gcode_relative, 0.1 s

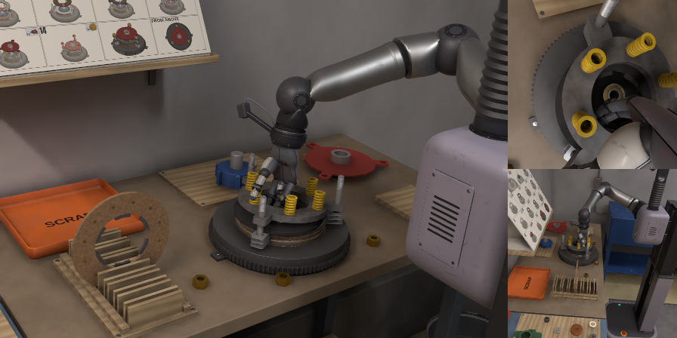R 456 56 106, -22 69 -69, 21 -65 -72, 57, tips 13 5 104, 20 75 105, 6 73 105, -8 34 55. Base. Camera -399 767 676, 71 -57 -41, -60 -80 8

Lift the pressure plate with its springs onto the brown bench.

G91 G1 X1.7 Y0.4 Z0.1 A0.2 B0.1 C-1.3 S41.9
